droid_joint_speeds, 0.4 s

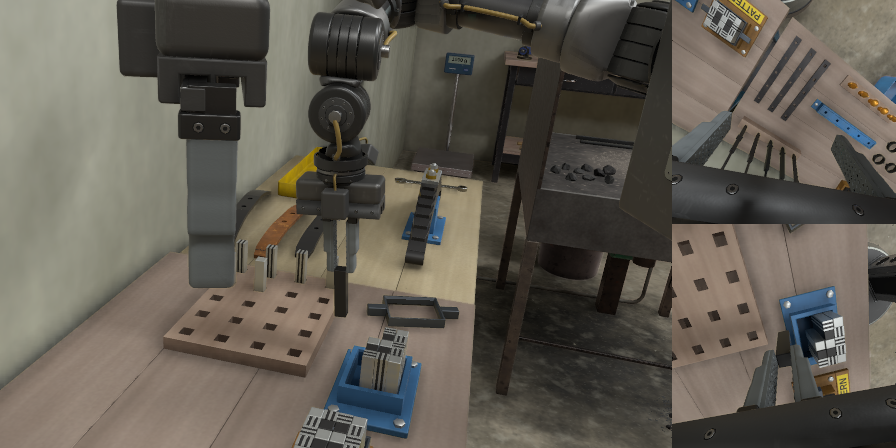R joints 101 42 -113 116 -72 6 95, 447 -285 170, -8 3 -100, -92 38 9, 16. L joints 127 5 -129 67 -74 47 146, 613 156 406, 0 0 -100, 0 100 0, 110. Torso joints 812. Base. Camera 608 494 537, -17 -91 -36, -98 16 8

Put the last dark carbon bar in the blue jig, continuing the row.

[0.00, -0.06, 0.02, 0.15, 0.03, -0.02, 0.21, 0.89, 0.00, 0.00, 0.00, 0.00, 0.00, 0.00, 0.00, 0.00, 0.001, 0.000, 0.000, 0.000]
